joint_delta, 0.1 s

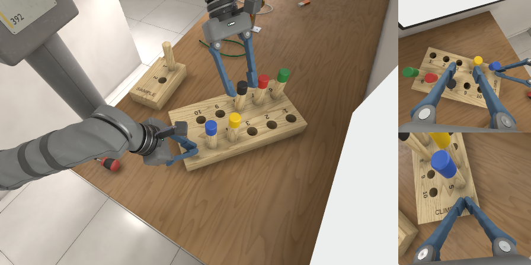R joints 56 36 -50 84 -135 83 -25, 683 -162 917, 37 44 -82, 61 -78 -14, 0. L joints 87 15 -78 61 -121 72 -14, 766 -11 1045, 46 -40 -80, -66 -76 0, 44. Camera 836 -376 1427, -26 45 -85, 92 39 -7

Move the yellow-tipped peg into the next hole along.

R493496499489501493496501 L511410488394526519438500
